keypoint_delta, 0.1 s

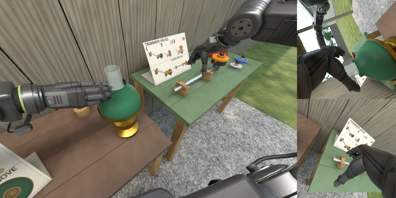R 197 225 411, 0 100 0, -28 0 96, 81, tips 13 -10 103, 18 89 104, 3 90 105, -11 90 102, -24 88 86. L -169 221 252, 19 42 89, -98 1 21, 81, tips 13 17 100, 18 -96 100, 4 -96 101, -11 -97 98, -24 -94 81. Base. Camera 1286, 0 70 71, 100 0 0

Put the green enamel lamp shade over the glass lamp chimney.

R499500500501500500501500500 L458483465502501500502501499t500500500i500500500r500500500l500500501 B500500500
